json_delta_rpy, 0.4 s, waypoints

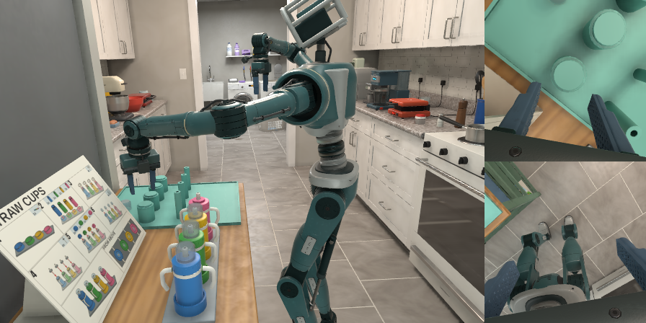R 316 -156 371, 0 0 -100, 0 -100 0, 110. L 491 490 128, 16 -13 -98, -60 -80 1, 54. Base. Camera -205 1281 522, 38 -87 -30, -92 -39 -3

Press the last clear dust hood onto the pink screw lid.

{"right": {"position": {"x": 0.0, "y": 0.1, "z": 0.1}}, "left": {"position": {"x": 92.8, "y": -38.3, "z": -32.2}, "rotation": {"roll": -2.6, "pitch": -4.1, "yaw": 26.1}}}
